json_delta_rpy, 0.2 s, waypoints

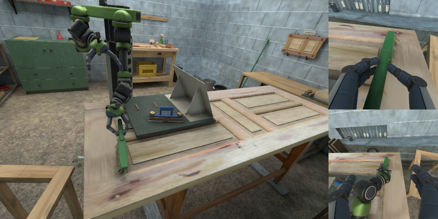R 557 505 1160, 44 69 -57, 84 -54 0, 124, tips 0 -71 146, 12 70 147, -12 70 146. L 650 662 883, 46 65 -61, 80 -60 -3, 15, tips 0 15 143, 12 -18 147, -12 -17 146. Base. Camera 1093 1066 1373, -79 -34 -51, -44 89 10

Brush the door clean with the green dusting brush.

{"right": {"position": {"x": 1.3, "y": -0.7, "z": -0.1}, "rotation": {"roll": 0.1, "pitch": 0.0, "yaw": 0.5}, "thumb": {"thumb_x": 0.0, "thumb_y": 0.0, "thumb_z": 0.1}, "index": {"index_x": 0.0, "index_y": 0.6, "index_z": -0.1}, "middle": {"middle_x": 0.0, "middle_y": 0.3, "middle_z": -0.1}}, "left": {"position": {"x": -2.4, "y": 1.4, "z": -22.4}, "rotation": {"roll": -3.0, "pitch": -0.5, "yaw": 0.7}, "grip": 0.01, "thumb": {"thumb_x": 0.0, "thumb_y": -24.2, "thumb_z": -12.1}, "index": {"index_x": 0.0, "index_y": 20.8, "index_z": -9.0}, "middle": {"middle_x": 0.0, "middle_y": 25.7, "middle_z": -12.7}}, "base": {"forward": -0.4, "left": 0.1, "turn_left": 0.0}}
